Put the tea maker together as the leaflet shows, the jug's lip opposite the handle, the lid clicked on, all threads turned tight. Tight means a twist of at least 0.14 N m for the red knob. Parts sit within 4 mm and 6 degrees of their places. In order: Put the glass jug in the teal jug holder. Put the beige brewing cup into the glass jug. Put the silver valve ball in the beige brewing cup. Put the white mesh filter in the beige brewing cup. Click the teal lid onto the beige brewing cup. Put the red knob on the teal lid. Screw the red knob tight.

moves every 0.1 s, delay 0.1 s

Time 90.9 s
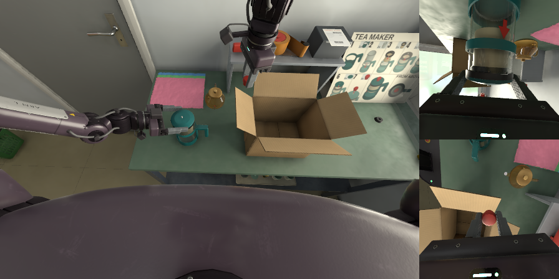C565 R525594340499600504466496594028e579509286 L477626329590534528471500596090e386537280

R449506485498468499500e457496509
R449509486498469499500
R450512487499471500500
R451516487499472500500
R452518487500472500500
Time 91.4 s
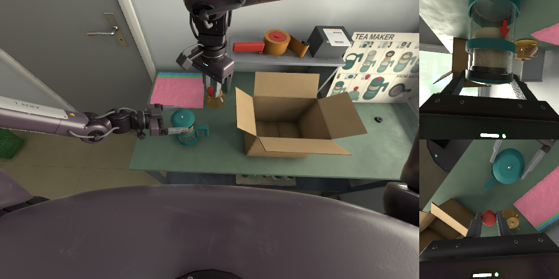C565 R497600333501600500419501559028e556509290 L477625329590534528471500596090e387537279

R453519488500473501500
R456522489500476501500
R463525490500479501500
R478524493501487501500
R492520497501495501500
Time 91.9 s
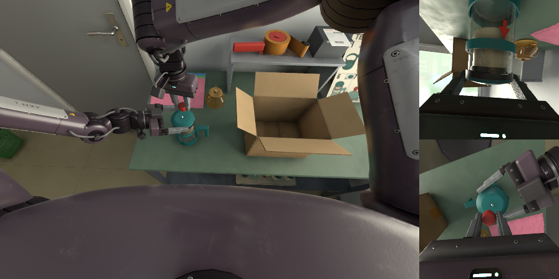C565 R476612329500600500402500522028e538515291 L477625329590534528471500596090e387537280

R500511498
R501503499500500500500
R501499499
hold
hold
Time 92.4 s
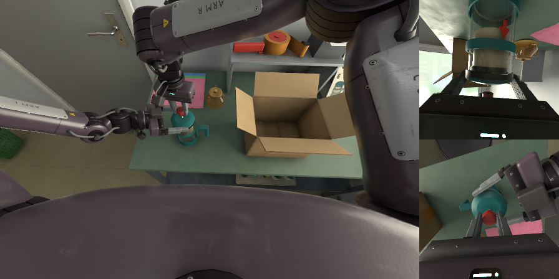C565 R475615329500600500402500521028e537517292 L477625329590534528471500596090e387537280

hold
R503499498
R503500498
hold
hold
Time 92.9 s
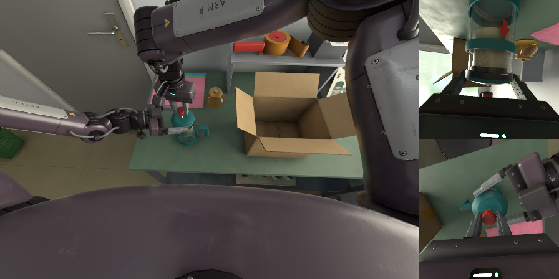C565 R475616328500600500402500521028e537517292 L477625329590534528471500596090e387537280

hold
R500503498
R499506498
R500508498
R501508499
R501507499
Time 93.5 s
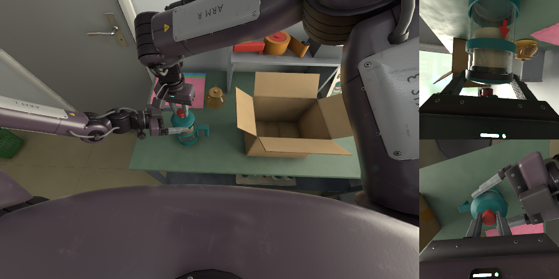C565 R475619328500600500402500521028e537519293 L477625329590534528471500596090e387537279

R501505499
hold
hold
R501501498500524500500
R501501498500549500500
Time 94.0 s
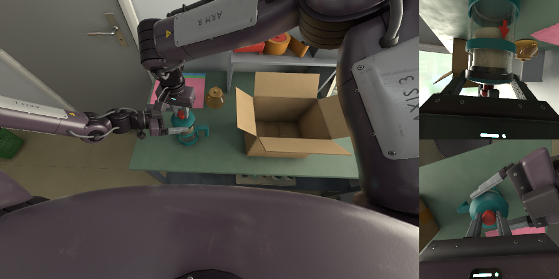C565 R475620328500600500403500525028e537520294 L477625329590534528471500596090e387537280

R501501498500558501500
R501501498500559501500
R501501498499559500500
R501501498500559500500
R501501498500559500500e501509503
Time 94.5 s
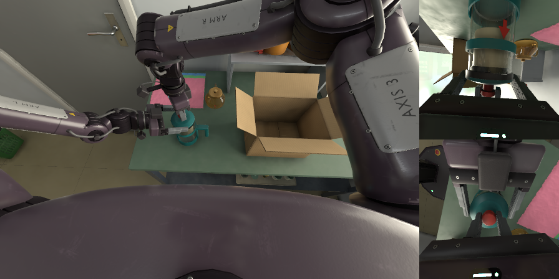C565 R475620328500600500478500597028e540529298 L477625329590534528471500596090e387537279

R501501498500556501500e499503501
R501501498500542500500
R501501498500528500500e499505501
R501501498500522500500
R501501498500520500500e498499499
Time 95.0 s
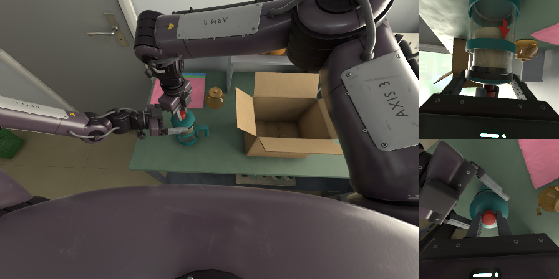C565 R475621328500600500554500584028e540531299 L477626329590534528471500596090e387537280

R501501498500519501500
R501501498500522500500e499502500
R501501498499536500500e497501499
R501501498499551500500e497500499
R501501498500557500500e498501500 L501499499
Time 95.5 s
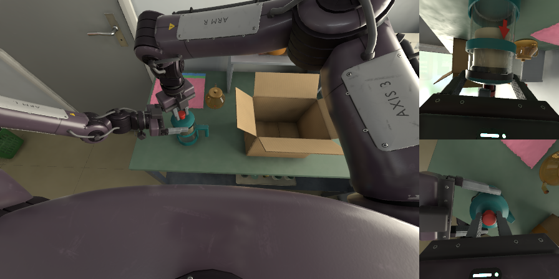C565 R475620328500600500590500544028e540529298 L477625329590534528471500596090e387537280

R501501498500558500500e499504501
R501501498500559500500e498503500
R501501498500559500500e498501499
R501501498500559500500e498502500
R501501498500559500500e498502500
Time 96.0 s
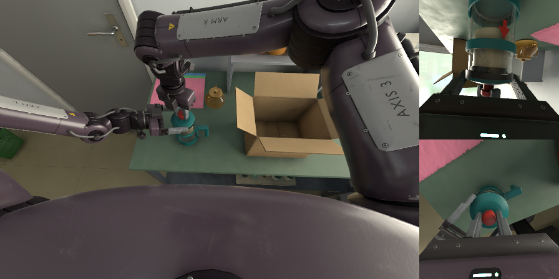C565 R475620328500600500580500440028e540530298 L477625329590534528471500596090e387537280

R501501498500559501500e498501500
R501501498500558501500e499504501
R501500498500558500500e498502500
R501500498500559500500e497502500
R501500498500559500500e497499499
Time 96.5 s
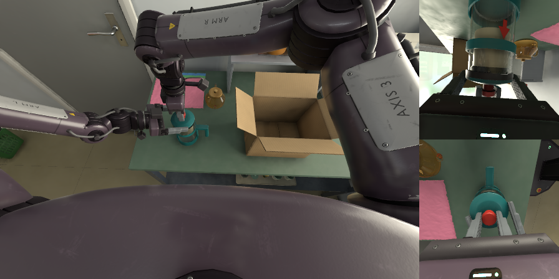C565 R475621328500600500481500402028e540530298 L477626329590534528471500596090e387537279

R501500498500558500510e498502500
R501500498500558500500e498505501
R501500498500555500500e500508502
R501500499500534500500
R501499500500512501500
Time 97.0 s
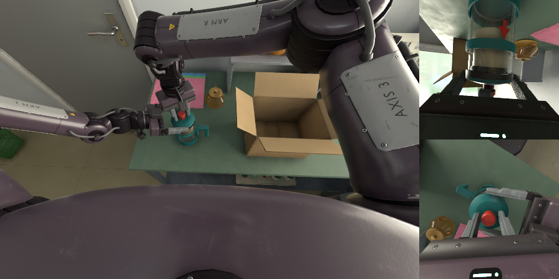C565 R475621328500600500406500466038e541532299 L477626329590534528470500596090e387537280

hold
hold
hold
hold
hold
R501499499500476499500
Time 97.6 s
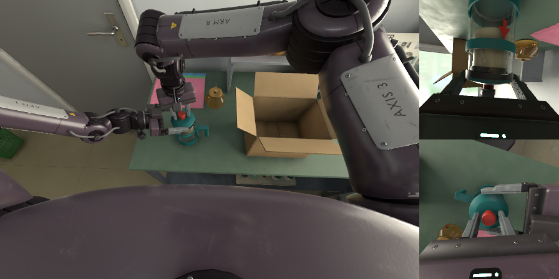C565 R475621328499600500404499471038e541532299 L477626329590534528470500596090e387537280

R502499499501452499500e491486494
R501499499501444500500
R501499499500444500500
R502500498500444500500e491485492
R502499499500444500500
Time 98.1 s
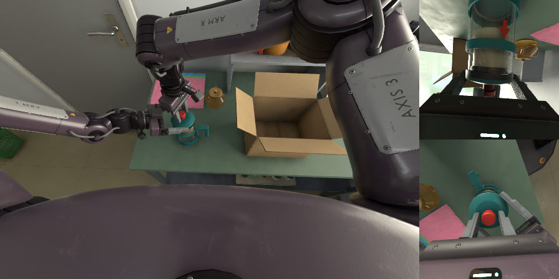C565 R475621328500600500473500404038e538524295 L477626329590534528471500596090e387537280

R501499499500444500500
R501499499500443500500e493493495
R501499499500443500500e496498498
R501499499500444500500e497502500
R501499499500444500500e498502500
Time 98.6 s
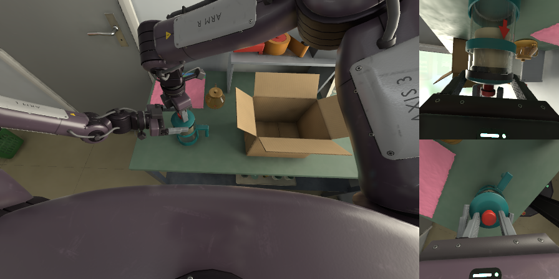C565 R475621328500600500572500431038e536520293 L477626329590534528471500596090e387537280

R501499498500444500500e497501500
R501499498500444500500e497501500
R501499499500443500500e497502500
R501500499500443500500e498502500
R501499499500444500500e498502500
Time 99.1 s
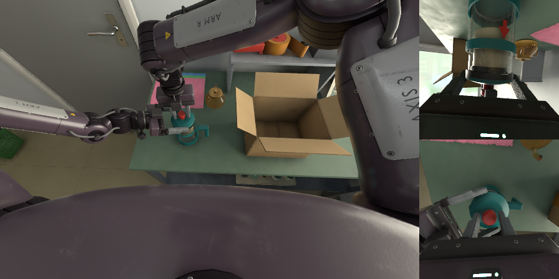C565 R475621328500600500595500531038e536519293 L477626329590534528471500596090e387537280

R502499499500444500500e498503501
R502499499499444500500e498503501
R501500499499444500500e497502500
R501500499500443500500e497502500
R501499499500443500500e498502500
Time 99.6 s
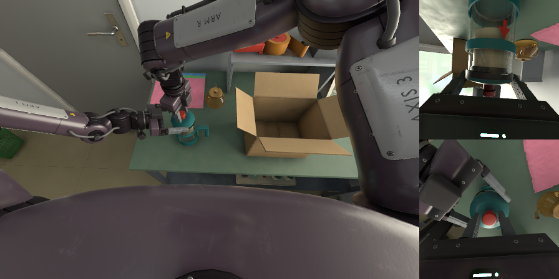C565 R475621328501600500518500598038e536519293 L477626329590534528470500596090e387537280

R501499498500444500500e498501500
R501499499500444500500e498501500
R501499499500444500482e498502500
R501499499500444500500
R501499499499447500500
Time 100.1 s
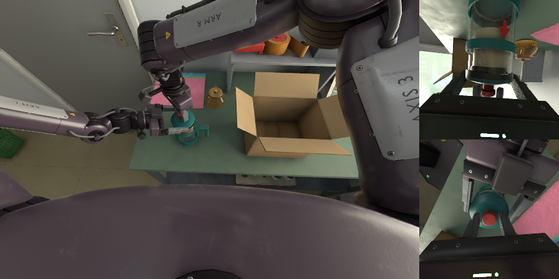C565 R475621328500600500422500563038e535518292 L477625329590534528471500596090e387537279

R501499499500467500500
R501500498500489500500
hold
hold
hold
hold
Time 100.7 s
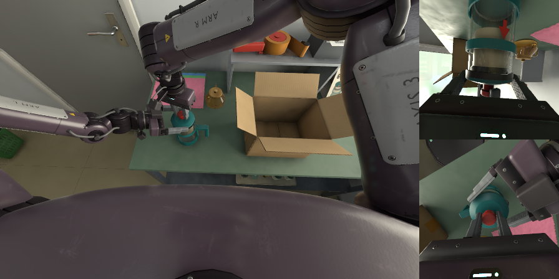C565 R475621328500600500407500538028e534516290 L477625329590534528471500596090e387537279

R501500498500523500500
R501500498500547501500
R501500498500555501500
R501500498500556501500
R501500498500556500500
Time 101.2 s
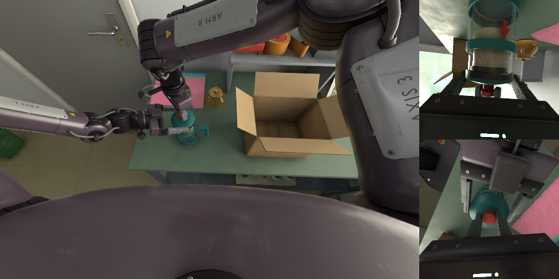C565 R475621328500600500460500591028e537522294 L477625329590534528471499596090e387537279

R501500498500553500500
R501500498500541501500
R501500498500527500500
R501500498500520500500
R501500498500518500500
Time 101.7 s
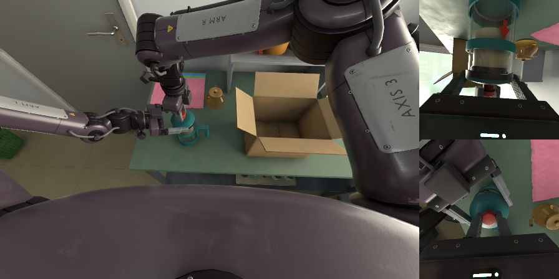C565 R475621328500600500527500596028e539527297 L477625329590534528471500596090e387537279

R501500498500518500500
R501500498500521500500
R501500498501535500500e499507502
R501500498501548500500e497502500
R501500499500554500500e498502500
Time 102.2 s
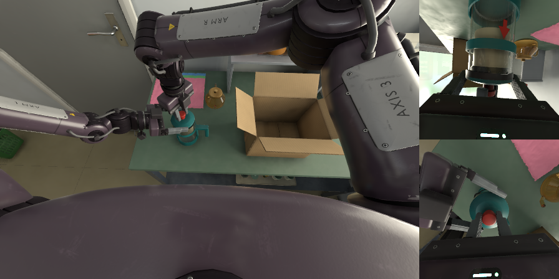C565 R475621328500600500576500565028e540530298 L477625329590534528471499596090e387537279

R501500499500553500500e498502500
R501500499501540500500
R501500498501526500500e498502500
R501500498500520500500e496497498
R501500498500519500500
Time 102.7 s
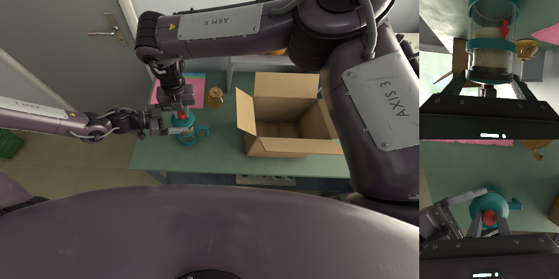C565 R475621328500600500600500502028e540529298 L477626329590534528471500596090e387537279

R501500498500518500500
R501500498500520500500e497503500
R501500498500534500500e497500499
R501500498500548500500e496500499
R501500498500554500500e497502500
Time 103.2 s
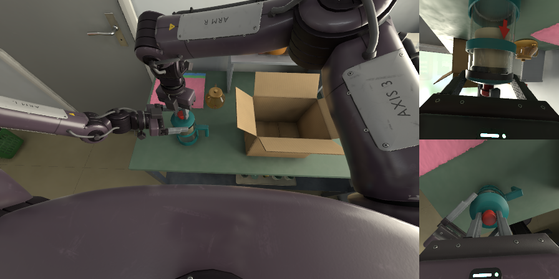C565 R475621328500600500585500447028e540529298 L477625329590534528471500596090e387537279

R501500498500555500500e497502500
R501500498500556500500e498502500
R501500498500554500500e498503500
R501500498500540500500e497502500
R501500498500526500500e497500499
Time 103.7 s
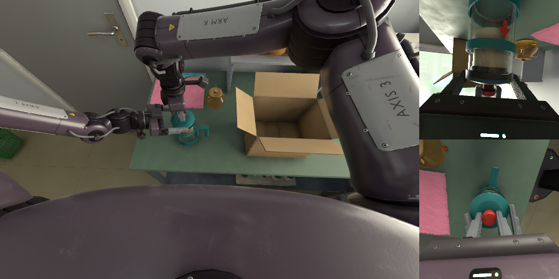C565 R475621328500600500505500400028e540530298 L477626329590534528471500596090e387537280

R501500498500519500500
R501500498500518500500
R501500498500518500500e498502500
R501500498500521501500e497498499
R501500498500534501500e498500500
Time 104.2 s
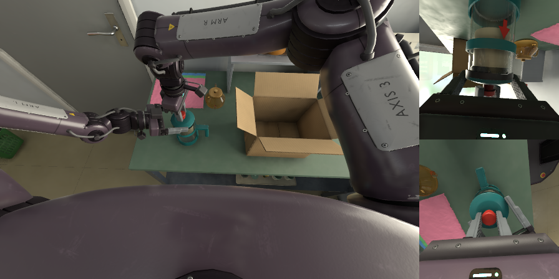C565 R475621328500600500468500405028e540530298 L477625329590534528471500596090e387537279

R501500498500548500510e498502500
R501500498500554500500e497502500
R501500498500551501500
R501500498500532501500
R502499499500512500500
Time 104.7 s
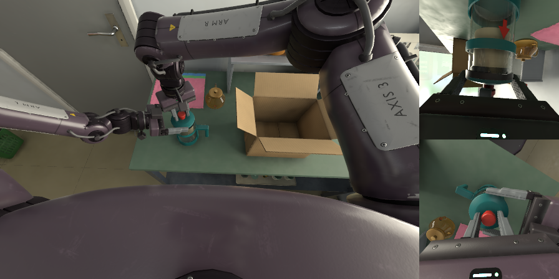C565 R475621328500600500408500460038e541532299 L477626329590534528471500596090e387537280

hold
hold
hold
hold
R501499500500476500500e495492496
R501499500500453500500
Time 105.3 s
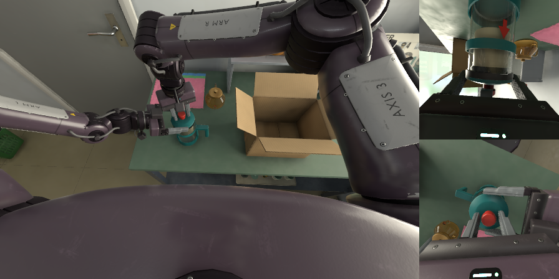C565 R475621328500600500414500449038e540530298 L477626329590534528470500596090e387537279

R501499500500445500500
R501499499500444500500e493485493
R501499499500444500500
R501499499500445500500
R501500498500445500500
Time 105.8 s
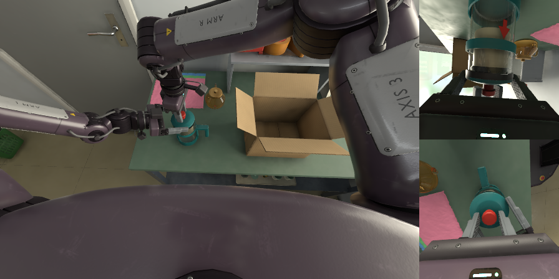C565 R475621329500600500502500400038e537522295 L477626329590534528470500596090e387537280

R501499499500445501500
R501499499500445501500e497496497
R501499499500445500500e499503501
R502499499500444500500e499504501
R501499499500444500500e498502500
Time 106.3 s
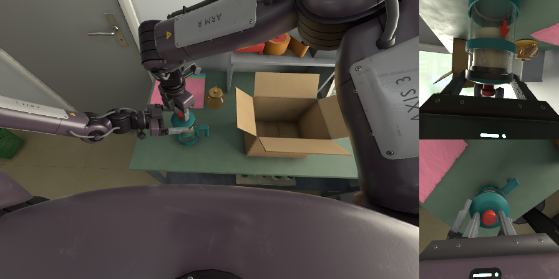C565 R475621329500600500588500453038e536520293 L477626329590534528471500596090e387537280

R501499498501445500500e498502500
R501499499501445500500e498501500
R501500499500444500500e498502500
R501499499500444500500e497502500
R501499498500445500500e498501500
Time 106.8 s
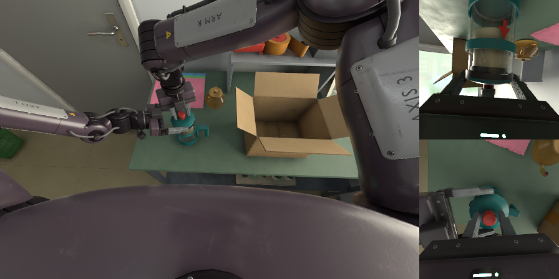C565 R475621328500600500584500554038e536520293 L477625329590534528471500596090e387537279

R501499499500444500500e498501500
R501500499500444500500e498502500
R501500499500445500500e498502500
R501499499500445500500e498501500
R501499499500444500500e498501500
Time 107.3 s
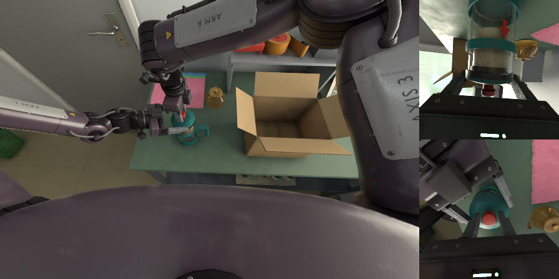C565 R475621329500600500495500600038e536519293 L477626329590534528470500596090e387537280

R502499499500444500500e498502500
R502499498500445500482e498503501
R501499499500445500500
R501500499500448500500
R501499498500468500500
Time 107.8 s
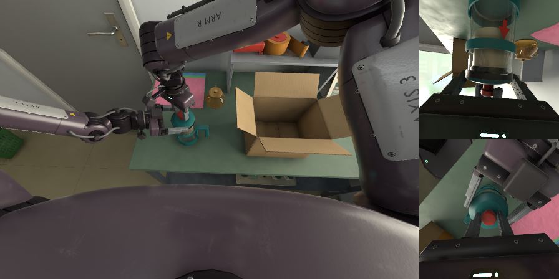C565 R475621328500600500411500546028e535517291 L477626329590534528470500596090e387537280

R501499499500489500500
hold
R501499499
R501499499500500500490
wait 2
R501500499501524500500
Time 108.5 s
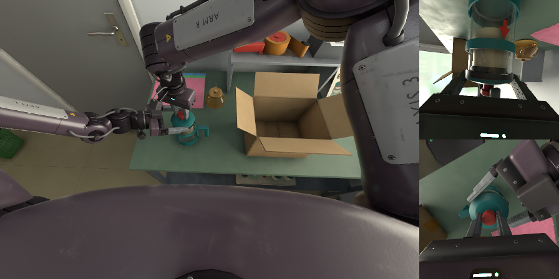C565 R475621328500600500407500537028e534516291 L477626329590534528470500596090e387537280

R501500498501548500500
R501500498500555500500
R501500499500555501500
R501500499500555501500
R501500498500556500500
